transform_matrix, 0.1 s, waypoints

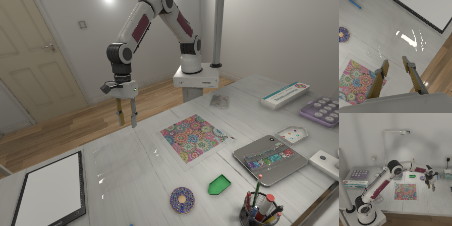R 681 -163 160, 26 -5 -96, 0 -100 5, 47. Camera 1106 202 561, -75 -29 -59, -28 95 -12
matrix: 0.966 -0.005 0.258 0.681 0.008 -0.999 -0.048 -0.163 0.258 0.048 -0.965 0.160; gripper: 0.047

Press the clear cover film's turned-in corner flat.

matrix: 0.966 -0.006 0.258 0.677 0.007 -0.999 -0.049 -0.150 0.258 0.049 -0.965 0.165
